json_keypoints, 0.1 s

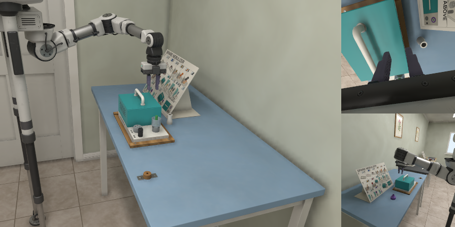R 666 -318 1018, 1 0 -100, 98 -18 1, 29. Base. Camera 12 -1497 1490, 50 77 -41, 85 -52 7
{"arm": {"points": [664.5, -317.8, 1137.8, 641.3, -313.4, 1017.6, 689.8, -322.2, 1018.0]}, "base": [0.0, 0.0, 0.000]}

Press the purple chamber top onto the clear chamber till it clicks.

{"arm": {"points": [671.0, -262.0, 1132.8, 641.5, -256.0, 1012.6, 702.0, -267.1, 1013.0]}}
